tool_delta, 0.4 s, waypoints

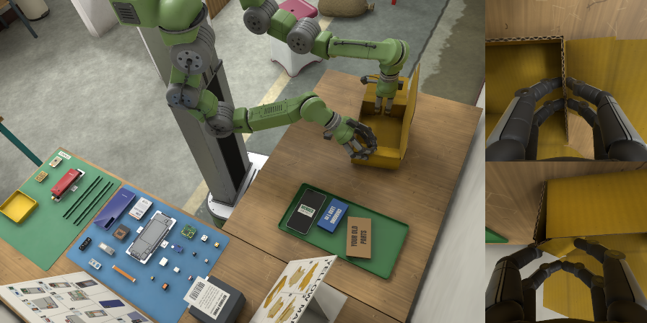R 246 1044 758, 74 61 -28, 37 -2 93, 36, tips 19 -32 146, 18 20 146, -18 -1 139, -18 -13 142. L 333 1083 959, 1 100 0, 38 0 93, 0, tips 18 4 146, 18 -10 146, -18 -7 142, -18 8 143. Base. Camera 1128, -14 80 58, 98 17 0

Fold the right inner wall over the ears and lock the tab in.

R501505499496504494509t500503500i500513500m500529507r500485504 L499499500500500500501t500492496i500509496m500509496r500490496 B500500500
